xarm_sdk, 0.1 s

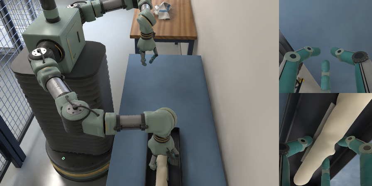R 561 -470 821, 0 0 -100, -100 -4 0, 57, tips 0 -38 147, 31 18 147, -31 18 147. L 453 71 893, 0 0 -100, 98 21 0, 25, tips 0 20 147, 17 -10 146, -18 -10 146. Base. Camera 557 -966 1661, -10 71 -69, 99 12 -2
right.set_servo_cartesian([560.8, -470.2, 821.0, 179.9, -0.2, -87.5])
right.set_gripper_position(343)
right.move_thumb(0.0, -38.3, 146.9)
right.move_index(30.5, 18.4, 146.6)
right.move_middle(-31.0, 18.4, 146.6)
left.set_servo_cartesian([453.1, 70.9, 893.3, 179.8, 0.0, 102.0])
left.set_gripper_position(147)
left.move_thumb(0.0, 20.3, 146.6)
left.move_index(17.4, -10.1, 146.3)
left.move_middle(-17.9, -10.1, 146.5)
base.move(0.0, 0.0, 0.0)

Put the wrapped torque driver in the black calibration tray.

right.set_servo_cartesian([559.5, -470.5, 826.6, 179.9, -0.2, -87.5])
right.set_gripper_position(431)
right.move_thumb(0.0, -43.4, 146.6)
right.move_index(37.8, 21.8, 147.0)
right.move_middle(-38.3, 21.9, 146.7)
left.set_servo_cartesian([453.3, 71.0, 893.3, 179.8, 0.0, 102.0])
left.move_thumb(0.0, 20.7, 146.2)
left.move_index(17.7, -10.3, 146.2)
left.move_middle(-18.1, -10.3, 146.6)
base.move(0.1, -0.1, 0.0)
